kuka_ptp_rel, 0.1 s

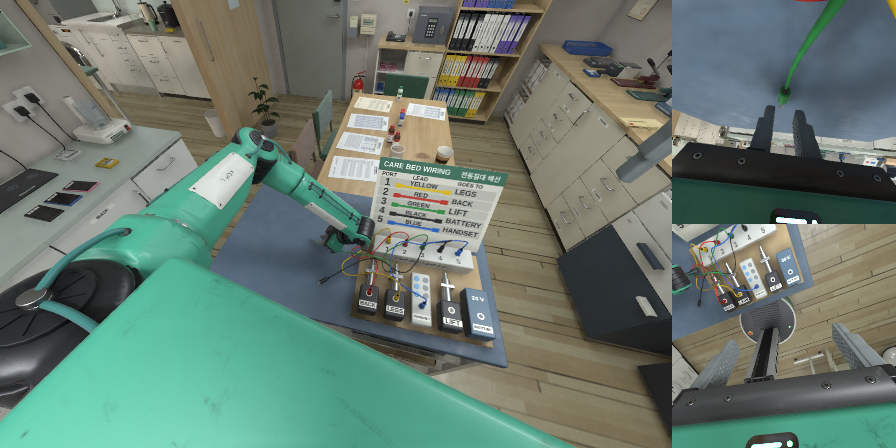R joints 146 51 -113 114 -51 97 -122, 438 -247 587, 0 0 -100, 0 -100 0, 110. L joints 79 22 -128 89 66 -93 -12, 530 271 41, 1 71 -70, -100 2 1, 22. Torso joints 831. Base. Head 24 52. Camera 124 29 745, 56 25 -79, 41 -91 0

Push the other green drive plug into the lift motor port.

L: PTP_REL {A1 -0.60, A2 -0.09, A3 -0.12, A4 -0.80, A5 -0.38, A6 0.49, A7 -0.21}
